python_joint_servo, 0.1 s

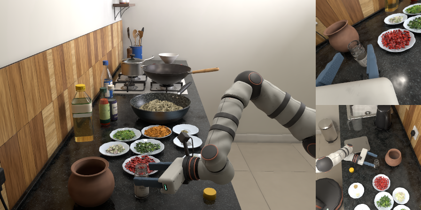R joints -25 129 108 -139 80 124, 418 -520 84, 33 -91 -24, -94 -34 0, 76. Torso joints 675. Camera 933 41 550, -65 -68 -33, -72 69 0
arm.servo_j([-0.437, 2.258, 1.889, -2.434, 1.397, 2.168])
arm.gripper.move(0.076)
torso.move(0.675)

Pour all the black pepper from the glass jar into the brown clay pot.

arm.servo_j([-0.578, 2.311, 1.809, -2.459, 1.340, 2.276])
arm.gripper.move(0.064)
